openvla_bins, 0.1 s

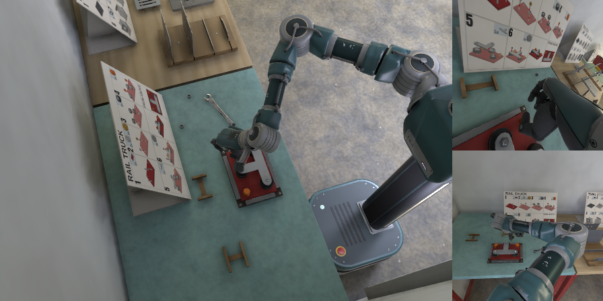R 2 11 1285, -3 43 90, -85 -49 21, 12, tips 16 28 107, 17 67 108, 7 43 70, -10 40 61, -21 39 55. Base. Camera 1245, 0 -42 -91

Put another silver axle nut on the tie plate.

116 119 136 127 133 140 34 128 128 128 128 128 128 128 128 128 128 128 129 128 128 129 128 128 128
